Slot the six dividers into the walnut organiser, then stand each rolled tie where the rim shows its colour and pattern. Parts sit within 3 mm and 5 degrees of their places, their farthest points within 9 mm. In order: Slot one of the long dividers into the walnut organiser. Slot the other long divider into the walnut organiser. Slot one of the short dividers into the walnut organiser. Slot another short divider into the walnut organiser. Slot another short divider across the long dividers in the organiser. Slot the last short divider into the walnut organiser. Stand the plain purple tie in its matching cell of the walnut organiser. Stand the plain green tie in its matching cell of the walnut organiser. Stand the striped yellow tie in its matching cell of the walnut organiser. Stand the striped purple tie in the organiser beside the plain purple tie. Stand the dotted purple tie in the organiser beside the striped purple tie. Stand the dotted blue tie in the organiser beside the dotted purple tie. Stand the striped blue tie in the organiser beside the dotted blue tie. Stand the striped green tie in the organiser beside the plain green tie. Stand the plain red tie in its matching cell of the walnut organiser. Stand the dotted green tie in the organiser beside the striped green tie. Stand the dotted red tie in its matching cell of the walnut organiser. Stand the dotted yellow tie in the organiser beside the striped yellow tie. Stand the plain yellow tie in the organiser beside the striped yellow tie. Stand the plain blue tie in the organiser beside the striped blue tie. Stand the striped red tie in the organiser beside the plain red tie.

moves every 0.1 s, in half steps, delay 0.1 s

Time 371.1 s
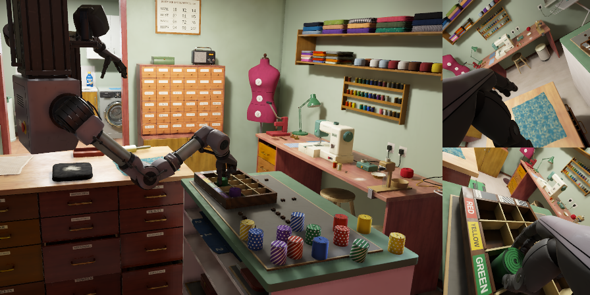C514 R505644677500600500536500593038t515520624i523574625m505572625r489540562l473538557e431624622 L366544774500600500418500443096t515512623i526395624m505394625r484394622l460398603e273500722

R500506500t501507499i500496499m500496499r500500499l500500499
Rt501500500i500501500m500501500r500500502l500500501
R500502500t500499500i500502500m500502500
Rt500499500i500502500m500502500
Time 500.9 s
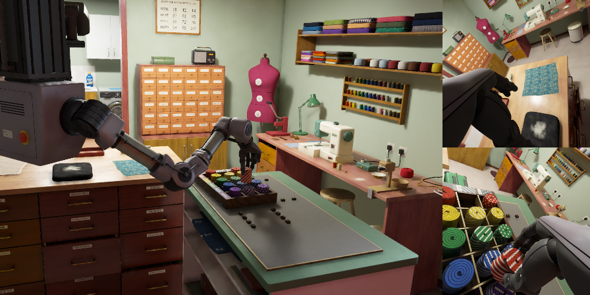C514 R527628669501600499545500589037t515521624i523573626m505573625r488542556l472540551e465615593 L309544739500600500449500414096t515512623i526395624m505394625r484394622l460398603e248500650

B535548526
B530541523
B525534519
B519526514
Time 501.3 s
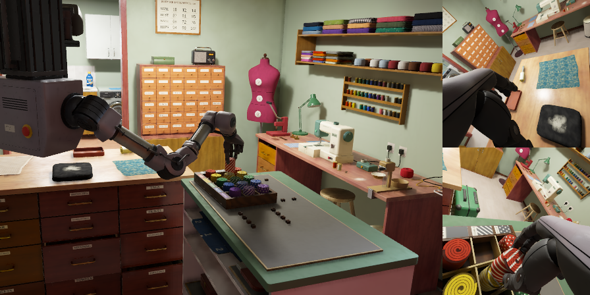C514 R512628703501600499538500592037t515521624i523573626m505573625r488542556l472540551e455615625 L288544758500600500456500410096t515512623i526395624m505394625r484394622l460398603e234500665

B513517509
B507509505
hold
hold
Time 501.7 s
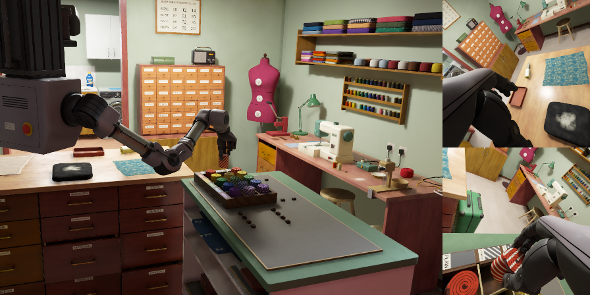C514 R506628715501600499536500593037t515521624i523573626m505573625r488542556l472540551e450615638 L281544764500600500458500409096t515512623i526395624m505394625r484394622l460398603e228500671

hold
hold
hold
R502522498500500502500
R504546496500502504500
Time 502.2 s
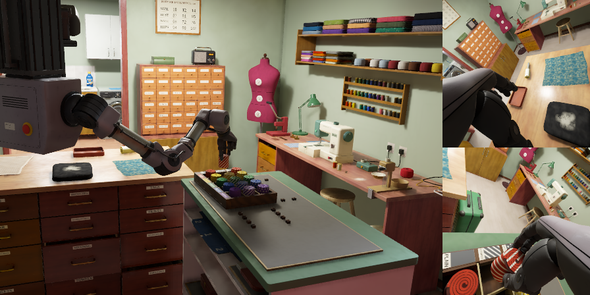C514 R506628714501600499536500593037t515521624i523573626m505573625r488542556l472540551e450615638 L282544763500600500458500409096t515512623i526395624m505394625r484394622l460398603e228500671

R501568494
R500570498
R500560500
R500538500t501510498i500495499m500496499r500501500
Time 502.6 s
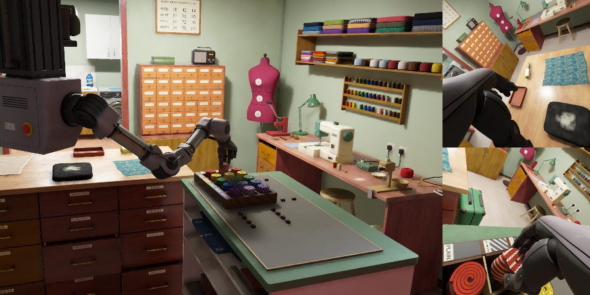C514 R506640714499600499537501593037t515521624i523573626m505573625r488542556l472540551e448618635 L282544763500600500458500409096t515512623i526395624m505394625r484394622l460398603e228500671

R502518500t500503500i500498500m500499500r500501500
R500508500t500499500i500501500m500501500r500499500
Rr500499500
R500498500i500501500m500501500
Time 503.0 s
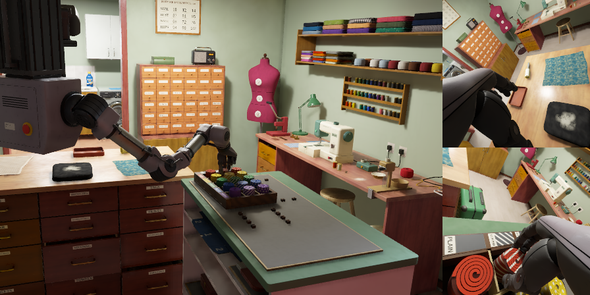C514 R507645714499600500537501593039t515519625i523573626m505573625r488543556l472540551e447620635 L282544763500600500458500409096t515512623i526395624m505394625r484394622l460398603e228500671

R500496500t501500500i500501500m500501500
Rt500498500i500503500m500503500
Rt500494500i501508500m500507500r500499503l500499502
R500498500t500491500i501509500m500509500r500499505l500499504
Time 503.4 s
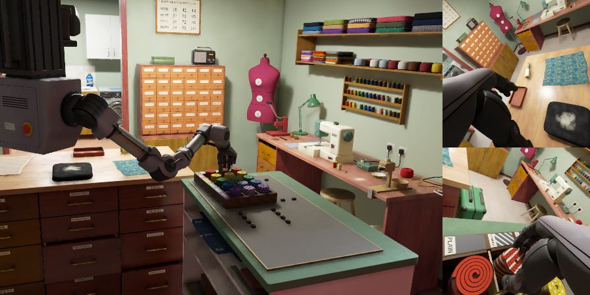C514 R506645714499600500537501593043t515517624i523575626m505575625r488542556l472540551e447620635 L282544763500600500458500409096t515512623i526395624m505394625r484394622l460398603e228500671

Rt500494500i501506500m500506500r500498508l500499505
Rl500499505
Rr500500505l500499504
Rr500500503
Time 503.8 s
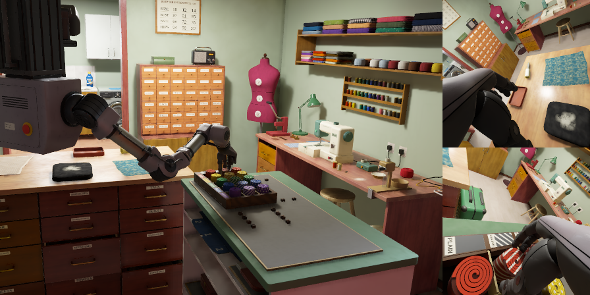C514 R506644714499600500537501593058t515510624i524584626m505583625r489540563l473538557e447620635 L282544763500600500458500409096t515512623i526395624m505394625r484394622l460398603e228500671

hold
R502500498l500500501
hold
hold
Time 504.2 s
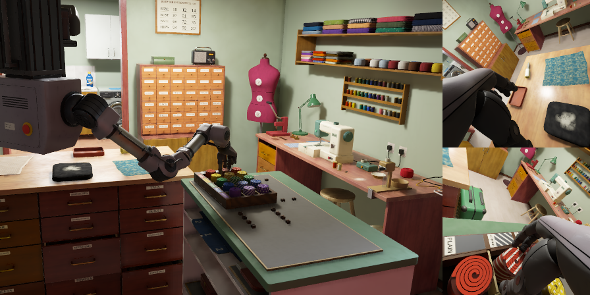C514 R507644714499600500537501593058t515510624i524584626m505583625r489540566l473538559e447620635 L282544763500600500458500409096t515512623i526395624m505394625r484394622l460398603e228500671

hold
R500472500
R500442500t500498500i500502500m500502500
R504412498t500495500i500505500m500506500
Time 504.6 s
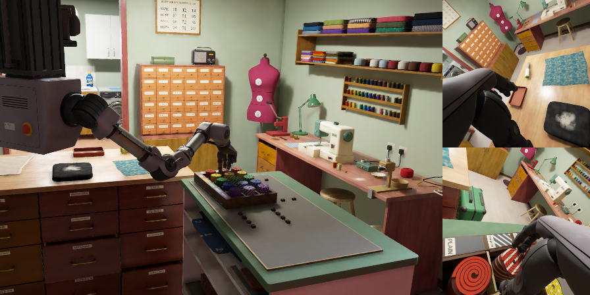C514 R507641713499600500537501593058t515510624i524584626m505583625r489540566l473538560e447619635 L282544763500600500458500409096t515512623i526395624m505394625r484394622l460398603e228500671

R509402489t500492500i501508500m500509500
R531412465t500489500i501510500m500510500
R551436442500500500500t500489500i501511500m500511500
R566468424t500489500i501509500m500511500
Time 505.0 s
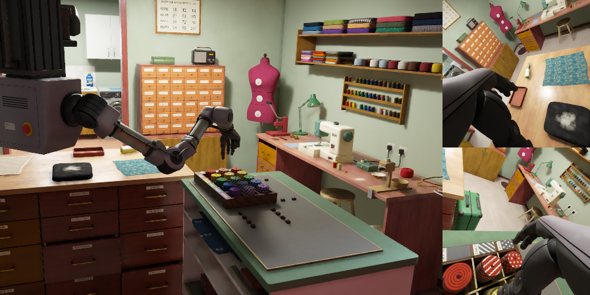C514 R511623709499600500537501593078t515500625i525594626m505594626r489540566l473538560e453612635 L282544763500600500458500409096t515512623i526395624m505394625r484394622l460398603e228500671

R572490420t500490499i501510499m500511500
R575500415500500498500
R575500415t500496499
R575500415
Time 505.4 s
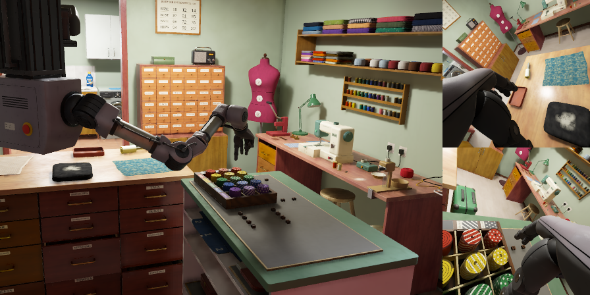C514 R524620694500600500537501593096t515490624i526604625m505605626r489540566l473538560e462604621 L282544763500600500458500409096t515512623i526395624m505394625r484394622l460398603e228500671

R573498418502500500500
R564500428
R549500444
R528500470
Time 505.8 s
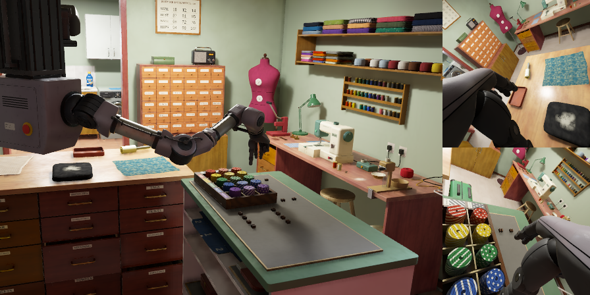C514 R539620677500600501536500593096t515487623i526604625m505606626r489540566l473538560e467595613 L282544763500600500458500409096t515512623i526395624m505394625r484394622l460398603e228500671

hold
hold
R498502500
hold
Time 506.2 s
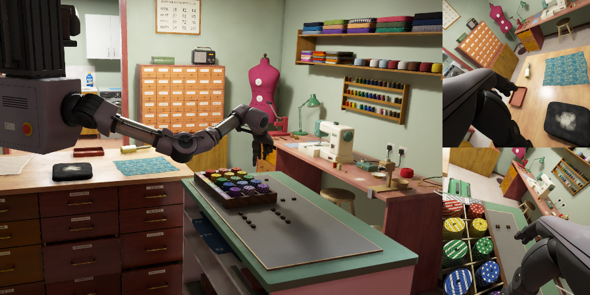C514 R543620673500600501537500593096t515487623i526604625m505606626r489540566l473538560e467593613 L282544763500600500458500409096t515512623i526395624m505394625r484394622l460398603e228500671

hold
hold
hold
hold
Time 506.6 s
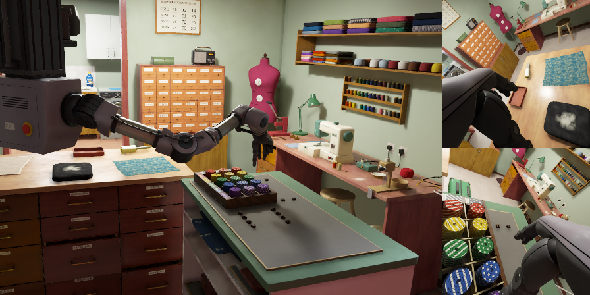C514 R542620673500600500537500593096t515487623i526604625m505606626r489540566l473538560e467593613 L282544763500600500458500409096t515512623i526395624m505394625r484394622l460398603e228500671

hold
hold
hold
hold
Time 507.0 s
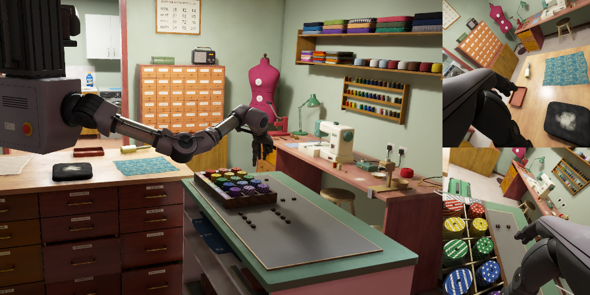C514 R542620673500600500537500593096t515487623i526604625m505606626r489540566l473538560e467593613 L282544763500600500458500409096t515512623i526395624m505394625r484394622l460398603e228500671

done
